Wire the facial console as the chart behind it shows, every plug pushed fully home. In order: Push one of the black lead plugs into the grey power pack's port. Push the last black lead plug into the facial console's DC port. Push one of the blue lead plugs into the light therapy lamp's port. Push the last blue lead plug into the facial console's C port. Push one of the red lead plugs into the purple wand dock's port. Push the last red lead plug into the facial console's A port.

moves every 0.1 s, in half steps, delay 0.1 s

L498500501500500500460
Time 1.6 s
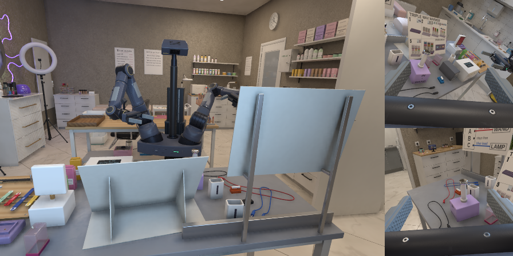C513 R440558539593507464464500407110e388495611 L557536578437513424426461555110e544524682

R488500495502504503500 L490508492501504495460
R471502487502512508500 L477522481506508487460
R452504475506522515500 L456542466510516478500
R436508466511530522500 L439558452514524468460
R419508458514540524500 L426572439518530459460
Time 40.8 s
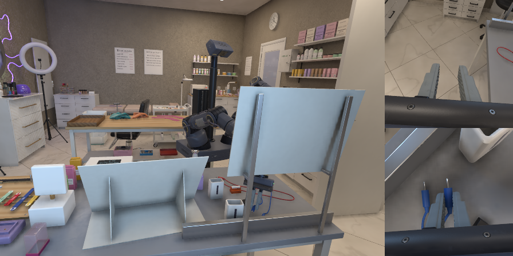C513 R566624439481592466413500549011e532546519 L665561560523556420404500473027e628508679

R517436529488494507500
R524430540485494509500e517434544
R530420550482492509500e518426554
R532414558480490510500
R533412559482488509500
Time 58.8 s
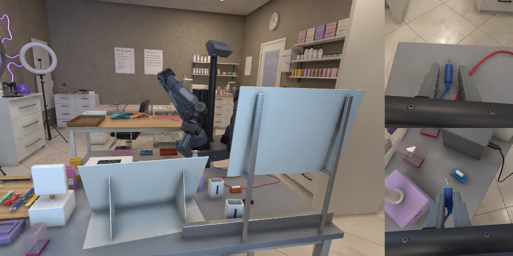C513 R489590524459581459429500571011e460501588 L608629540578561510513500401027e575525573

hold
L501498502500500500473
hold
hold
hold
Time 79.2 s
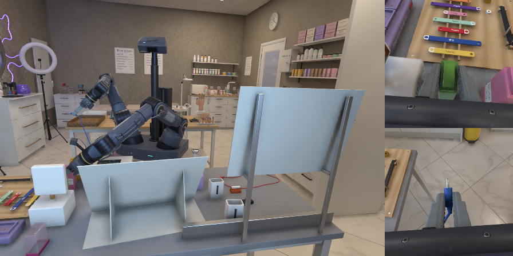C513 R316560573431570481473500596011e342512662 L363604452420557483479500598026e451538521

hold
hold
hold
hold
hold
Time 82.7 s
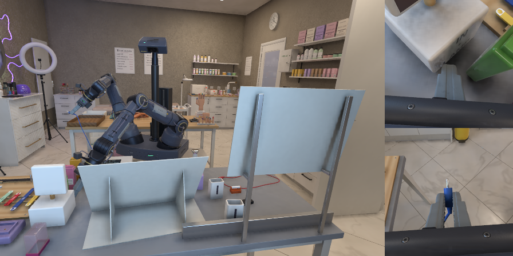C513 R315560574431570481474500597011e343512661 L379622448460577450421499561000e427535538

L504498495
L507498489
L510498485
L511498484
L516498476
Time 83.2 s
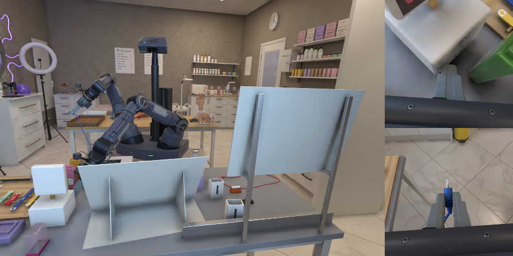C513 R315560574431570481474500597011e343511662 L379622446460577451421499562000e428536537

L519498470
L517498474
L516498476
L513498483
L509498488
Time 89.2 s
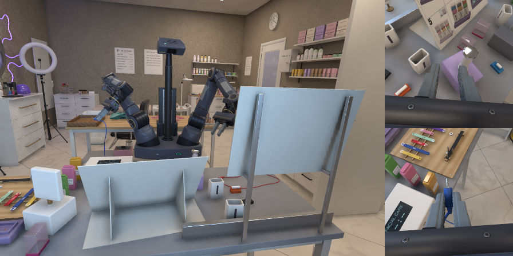C513 R377560533447570452433500574011e362511622 L537567510454564439420499560027e542495614

B496512529
B498505514
hold
hold
hold
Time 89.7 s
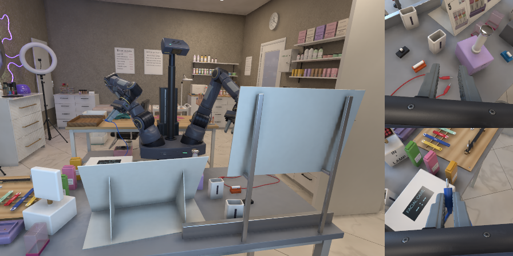C513 R387560529451570448428500569011e365511618 L549566518458564436416499554027e546495621

hold
hold
hold
hold
hold
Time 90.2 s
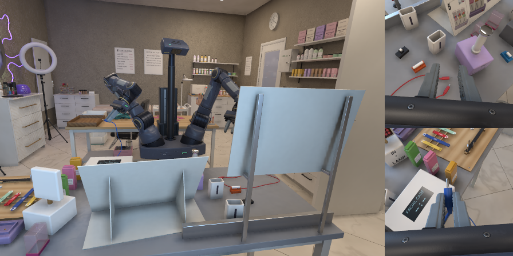C513 R387560529451570448428500569011e365511618 L549567518458564436416499554027e546495621

hold
hold
hold
hold
hold
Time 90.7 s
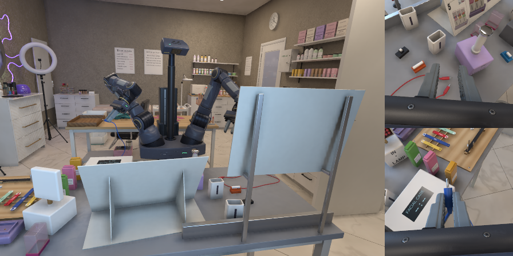C513 R387560529451570448428500569011e365511618 L548567518458564436416499554027e546495621

R486490485500502500500
R472480465500504500500
R465472444500506500500
R465470425
R469472409
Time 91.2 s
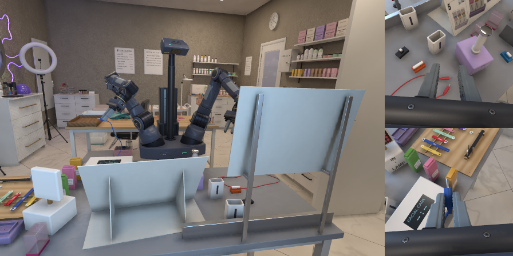C513 R383557522449570450430500571011e368508616 L548566518458564436416499554027e546495621

R474478401500498500500
R483486396500494500500
R489494392501490497500
R497504393502486496500
R501514392505484497500
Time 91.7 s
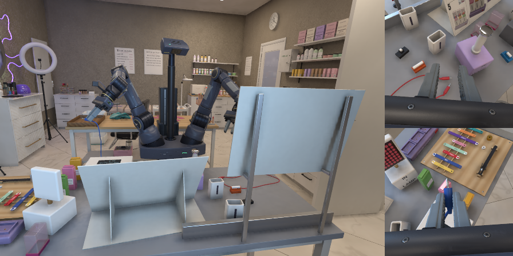C513 R376553493452572450427499569011e391495595 L548567518459564436416499554027e546495621

R505526399510482501500
R506538401512480505500
R510548415515480505500
R511554428516482507500
R510550447514484508500
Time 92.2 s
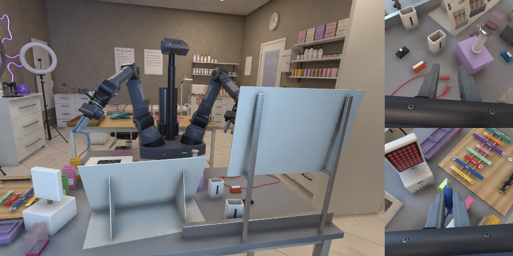C513 R377562468458577451417490556011e410497569 L549567518458564436416499554027e546495621

R508544463511488507500
R504524484507494503500
R502508496
hold
hold
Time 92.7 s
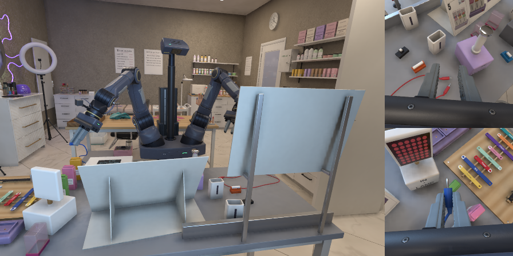C513 R378570461458578454414483549011e412500562 L548567518458564436416499554027e546495621

R504514491505496504500e497510483
R505534481509490507500e497520467
R505554474512488509500e498528454
R508566470513486511500
R509574472513484511500
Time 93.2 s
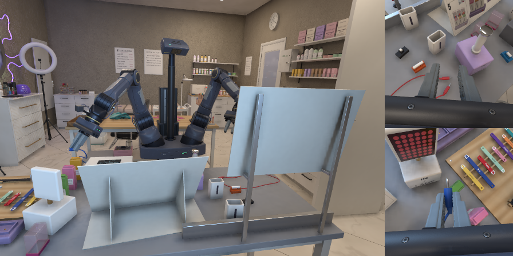C513 R379576457457579456413477543011e412503556 L549567518458564436416499554027e546495621

R509580476512484509500
R506582483510484506500
R505584485509486504500
R505584488508486502500e491542461
R504584491506488499500
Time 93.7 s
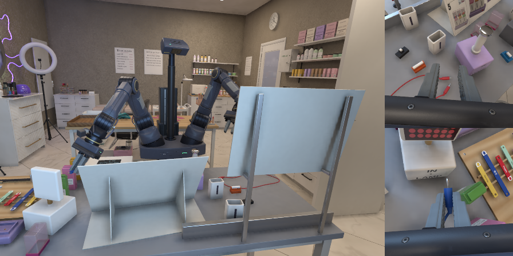C513 R381598450457581460410466527011e413514543 L549567518458564436416499554027e546495621

R500574493503492498500
R501560495502494499500
R501546495502496499500
R501534495
R498518497
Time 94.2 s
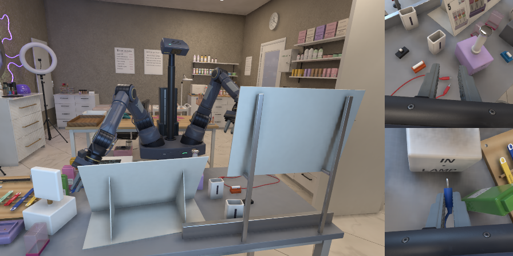C513 R382617447461583460408466519011e412524534 L549567518458564436416499554027e546495621

hold
hold
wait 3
R499496503
hold
hold
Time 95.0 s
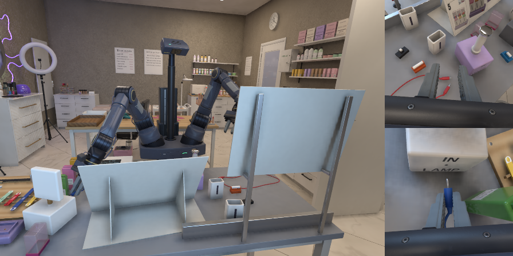C513 R382619447461583460408466519011e411524534 L548567518458564436416499554027e546495621

hold
R497502490504500500500
R494508482511502498500
R493510481512504497500
R494506482511502498500
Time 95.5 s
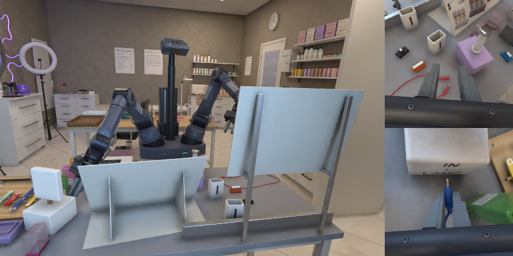C513 R381620444461586465408466518011e409529531 L548567518458564436416499554027e546495621

R496502486e485526486
R496500489e485518490
R497498488
R497498488
R497498483497500499500
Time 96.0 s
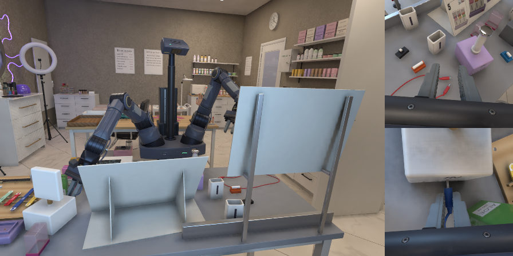C513 R380620441462587468408465517011e406534529 L548566518458564436416499554027e546494621

R496500481
R497498483e488522491
R498498480e486522492
R497500483
R497500488
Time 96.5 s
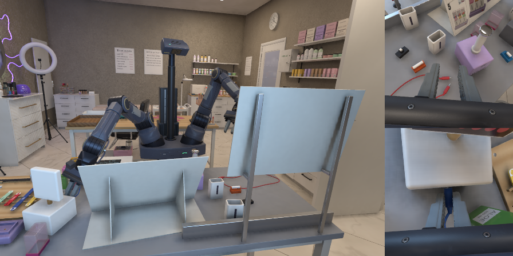C513 R379620438462587469408466518011e404538527 L549566518458564436416499554027e546495621

hold
hold
hold
hold
R501500497
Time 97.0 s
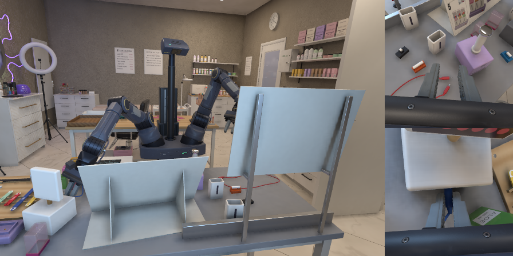C513 R379620438462587469408466518011e404538527 L549567518458564436416499554027e546495621

R501500502
R502500503
hold
hold
R502500503502500499516
hold
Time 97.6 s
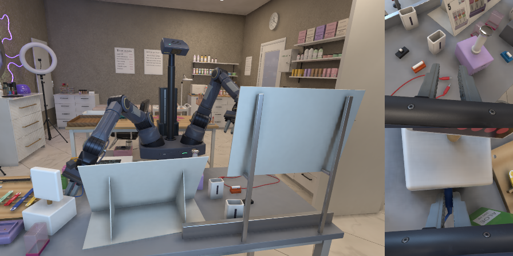C513 R379620438461586468408466518011e404537528 L548567518458564436416499554027e546495621

hold
hold
R499498503
hold
hold
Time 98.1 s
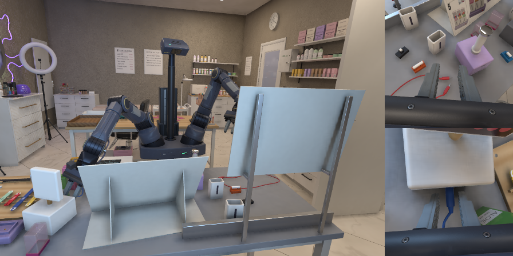C513 R379621438462587468408466518027e404537528 L549567518458564436416499554027e546495621

hold
R507476508 L501520502500506500500
R515454517496500500500 L501546502500514500500
R521432532484502496500 L504570502500522500500
R519424547469504491500 L505582501498526501500
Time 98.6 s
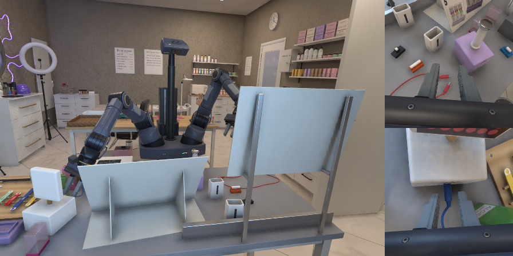C513 R382613441463585464407468520027e405528533 L549575518453565440421499561027e547497614

R501416560459506490500 L507588503498526501500
R483420569457504491500 L507592503499526498500
R460428570462502490500 L505590501501526497500
R443436569467498492500e500438582 L505592501501526497500
R431442564471496494500e501452572 L504592502501526497500
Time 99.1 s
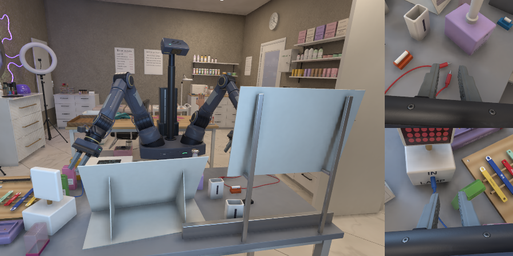C513 R375593458468571437406485530027e404504557 L550599518440565453438500579027e556508594

R429446561474492495500e501464560 L504590502501524497500
R425448561478492494500e490472557 L501578502502520496500
R425448558479490496500e468480559 L497558499501516497500
R421446559481490495500e451484566 L497532499
R423444555485492495500 L498510501
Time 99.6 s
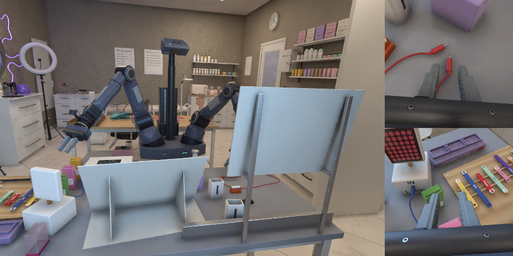C513 R358580472476558422403494526027e402498570 L550617517434566464452500588027e561518583

R427440553491494496500
R430442551493494497500 L501500502502500499500
R439448546493496497500
R454460537
R477476520
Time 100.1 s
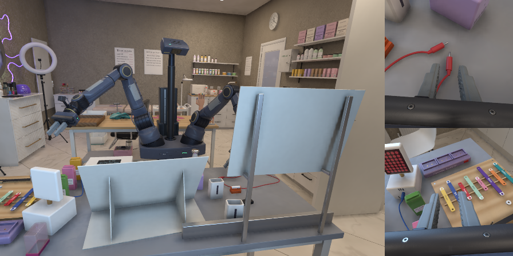C513 R340566486482552416402500521027e394495586 L550617517435567465452500588027e561519582

R492490507498500501500
hold
R501500502
L499498503
hold
hold
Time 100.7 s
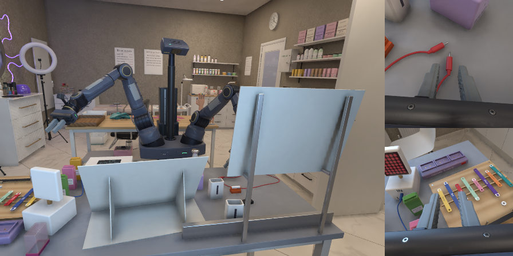C513 R339565486482551416402500521027e393495587 L550617517435567465452500588027e561519582

L501498502
L502498503
hold
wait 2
L485510495497500502500
L468522486496500505500
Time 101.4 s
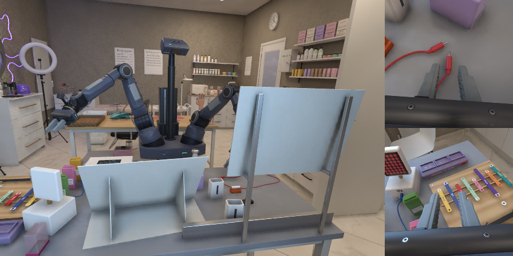C513 R339564486482551416402500521027e393495587 L550618517434566464452500588027e561520582

L464536482495498508500
L468542486496498509500
L480542493497500507500
L491532496498500504500
L497518499
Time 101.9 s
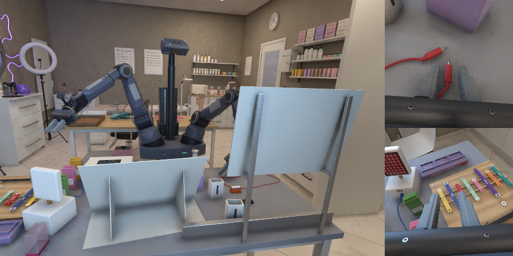C513 R339565486482551416402500521027e393495587 L543628514431561462452500587027e564528576

hold
hold
L501498502500500500473
hold
hold
hold
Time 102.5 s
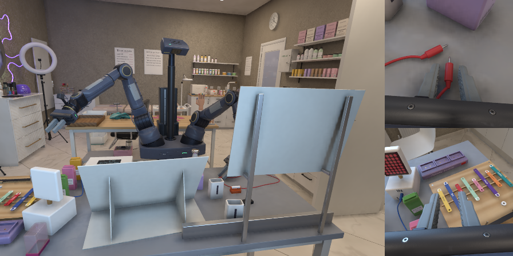C513 R339565486482551416402500521027e393495587 L543629514431561462451500587019e564528576

hold
hold
L499496503
L499490503
L501482502
L501472502
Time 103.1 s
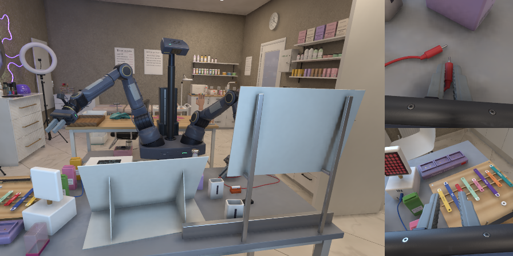C513 R339565486482551416402500521027e393495587 L543628514431561462451500587011e564527577

L501466502
L499476503
hold
hold
hold
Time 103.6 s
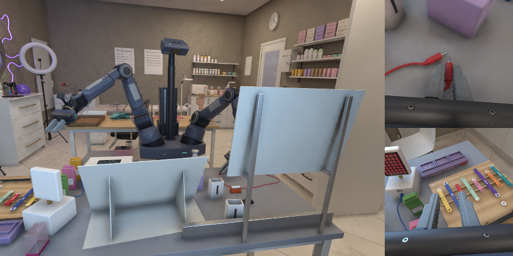C513 R339565486482551416402500521027e393495587 L543623514431561462451500587011e562524579

L493482504501492495500
L482464506506484490500
L469452511510474485500
L460454515513464483500
L451456520514456485500
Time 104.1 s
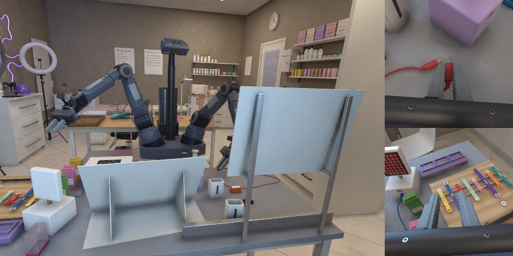C513 R339565486482551416402500521027e393495587 L537614516445570454436500577011e554511587

L447462525513452487500
L443468525513450490500
L440474524512448493500
L439484522510448494500
L442494523509450495500
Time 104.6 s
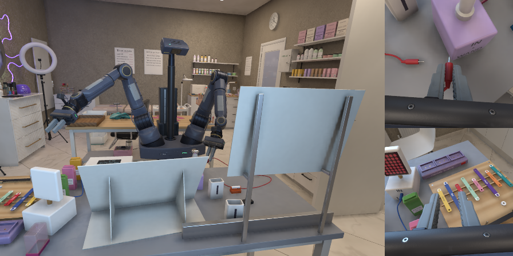C513 R339565486482551416402500521027e393495587 L522607521475579444409500541011e540498601

L455508522505462497500
L472508512500476500500
L484506505494482501500
L482506506492486502500
L479506508494486501500
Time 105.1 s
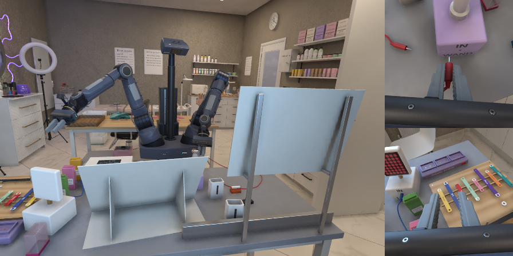C513 R339565486482551416402500521027e393495587 L513609524490579440401500517011e547501599

L479508508496484500500
L481524511488484500500
L481542516475484501500
L480542510467488503500e540588399
L484532496468492505500e535590410
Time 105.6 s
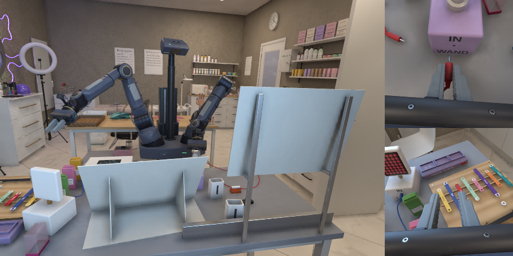C513 R339565486482551416402500521027e393495587 L508616527497571430400501505011e550508589

L494518490478496502500e519564442
L498506497
hold
hold
hold
hold
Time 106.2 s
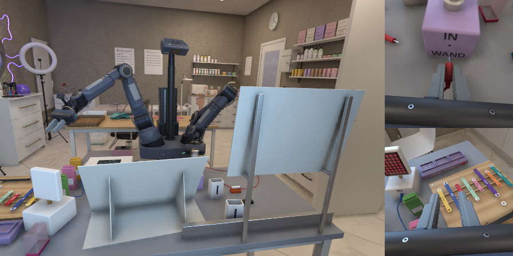C513 R339565486482551416402500521027e393495587 L507619525498561421400500502011e555521576

hold
L503500501
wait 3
L500500493
L501500486
L500500484
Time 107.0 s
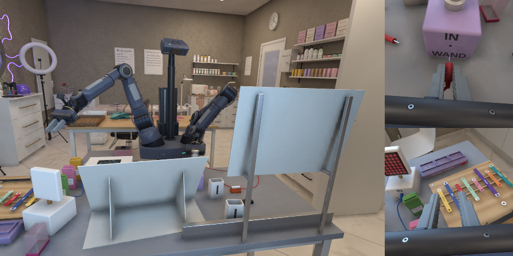C513 R339565486482551416402500521027e393495587 L507619524498561421400500502011e555521575

L500498484500502500500
L501498486
L502498485
L501498486
L499498487
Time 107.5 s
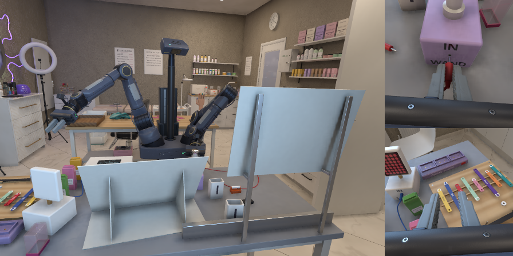C513 R339565486482551416402500521027e393495587 L507619520498562421400500503011e555521575

L500498484
L500500481
L501500483
L499498479
hold
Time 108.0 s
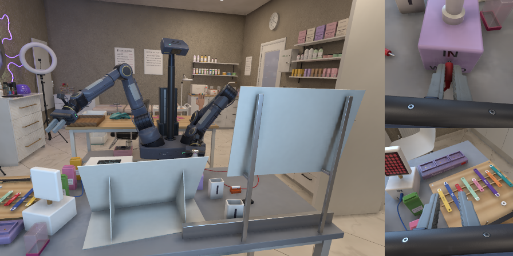C513 R339564487482551416402500521027e393495587 L507620517498563422400500503011e554521575

hold
L501498490
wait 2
L501498497
L502498503
L501498506
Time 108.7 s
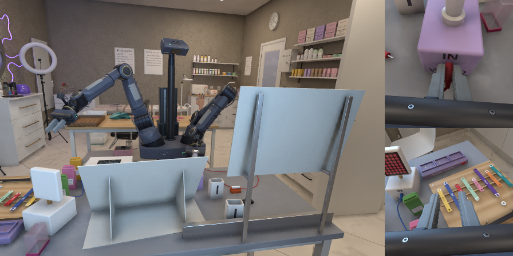C513 R339565486482551416402500521027e393495587 L507619516498562422400500503011e554521575

hold
R500496504
hold
hold
hold
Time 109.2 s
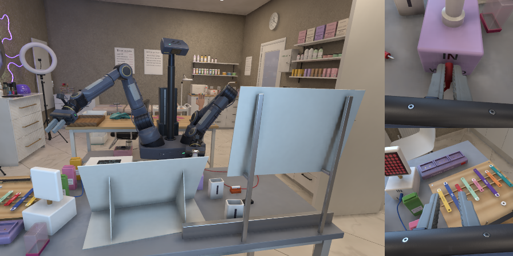C513 R338565486482551416402500521027e393495587 L507619516498562421400500503011e554522575

L501498506500500500516
hold
hold
hold
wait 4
R507496516502500499500 L500482516
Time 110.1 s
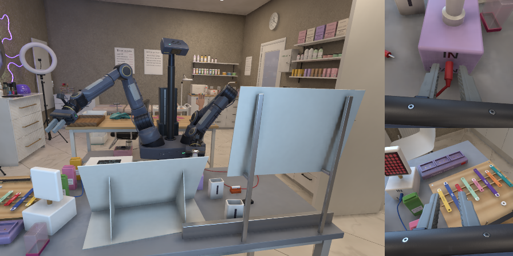C513 R339565486482551416402500521027e393495587 L507619516498562421400500503027e554522575

R513492534 L504468530500502500500
R520488553502500499500 L517462532505516501500
R527488565504498500500 L530468524512532500500
R531488572506498499500 L541478510515546498500
R531486572 L547486500516554495500
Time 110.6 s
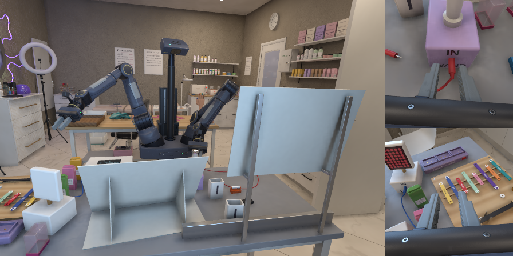C513 R343563498483554417402500520027e391495607 L510612522486566426402500519027e561511594

R526488559504500500500 L546492491515558494500
R520490546504502500500 L543496486515560494500
R514494527 L541500483514562492500
L538500482511562491500
L535502481509560492500
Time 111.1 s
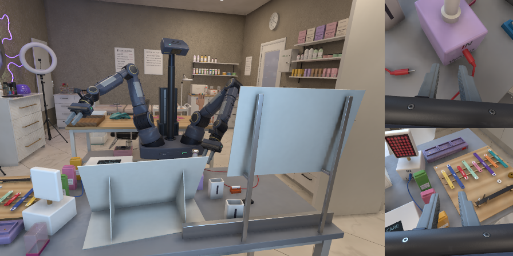C513 R349560510482556419402499521027e395495618 L522611518457576451425500566027e569514600

R498500501 L534504480508560490500
L532506479507560489500
L529506478507560489500
L531506477505560488500e505550441
L532504476502560485500e496550439
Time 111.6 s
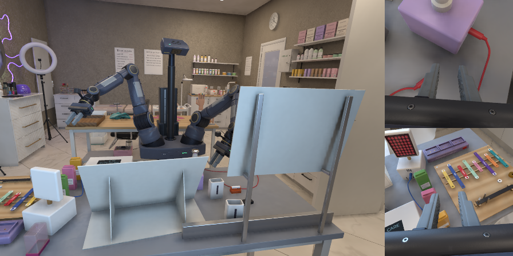C513 R349560509482556419402500521027e395495618 L531612512447583484471500596027e572526587

L532504476501560483500
L531504474500558481500
L530504475498554480500
L527504479496550481500
L522506482497542483500
